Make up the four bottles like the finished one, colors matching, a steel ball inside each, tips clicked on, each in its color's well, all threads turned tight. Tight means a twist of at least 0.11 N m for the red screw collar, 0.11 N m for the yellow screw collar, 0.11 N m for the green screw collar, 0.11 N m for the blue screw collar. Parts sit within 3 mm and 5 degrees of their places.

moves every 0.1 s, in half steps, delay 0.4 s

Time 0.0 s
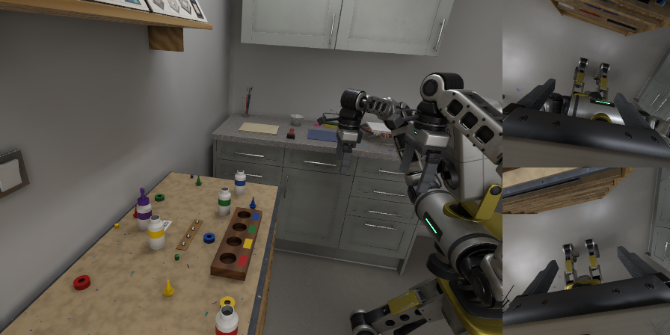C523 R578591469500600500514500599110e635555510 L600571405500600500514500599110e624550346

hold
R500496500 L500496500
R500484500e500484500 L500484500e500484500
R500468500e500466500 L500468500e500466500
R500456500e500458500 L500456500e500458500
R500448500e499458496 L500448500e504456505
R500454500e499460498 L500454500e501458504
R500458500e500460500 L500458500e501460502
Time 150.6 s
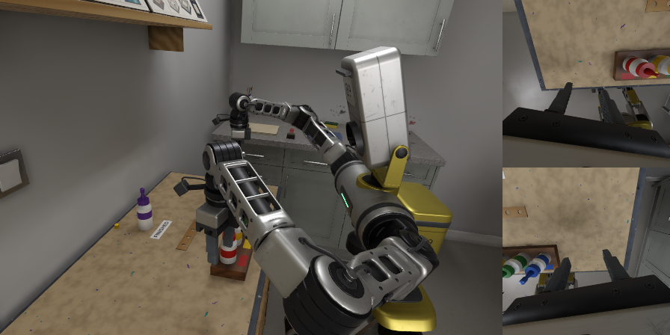C523 R492604502500600500501500600060e554567532 L488604370500600500545500589051e526570312

B500500429
R500500500 B500500429
B500500433
B500500441
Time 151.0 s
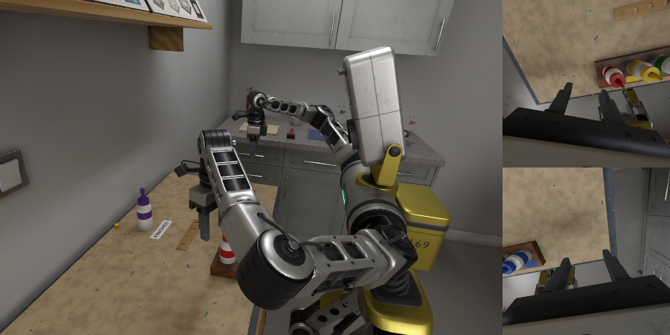C523 R509604519500600500518500598060e573567537 L482604390500600500560500580051e511570324

B500500451
R499500498 B500500463
B500500476
L499500498
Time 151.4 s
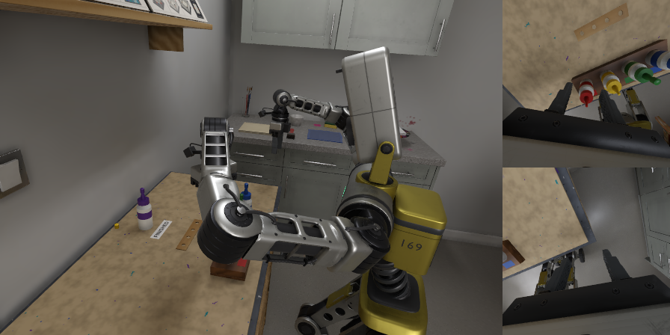C523 R534604535500600500538500592060e600567539 L480604414500600500575500566051e493570344

R496500498
hold
hold
hold
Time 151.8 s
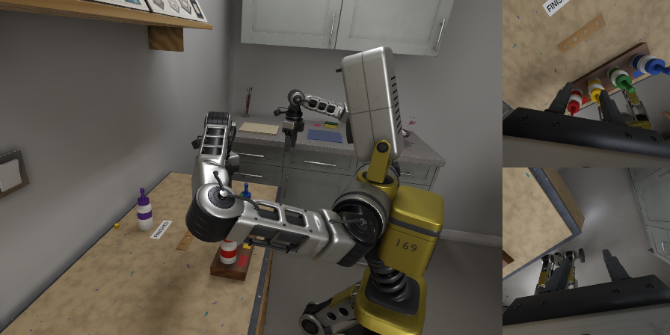C523 R546604540500600500547500588060e615567538 L480604426500600500581500558051e486570357

R500500500 L489500502504488502500
L476500505507474502500
L463500509511462504500
L454500511512454505500
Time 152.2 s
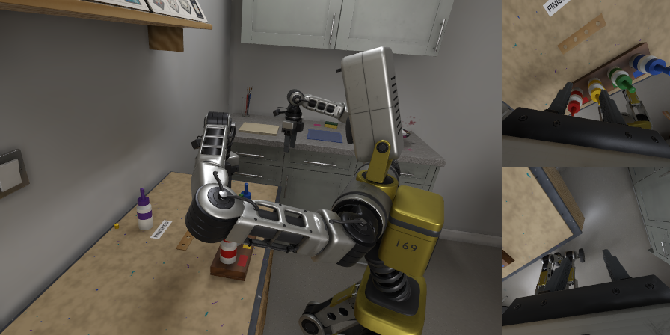C523 R545604540500600500547500588060e615567538 L480604425500600500581500558051e486570357

L451500511514448504500
L450500512517448501500
L450500512517448501500
L450500512518448500500
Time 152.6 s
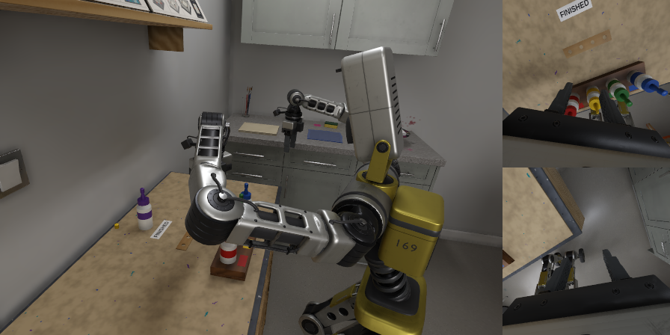C523 R545604540500600500547500588060e615567538 L475604426498600505570498572051e486571356

L450500512520448498500e502500493
L450498512519450497500
L450498512520450496500
L450500512522450494500
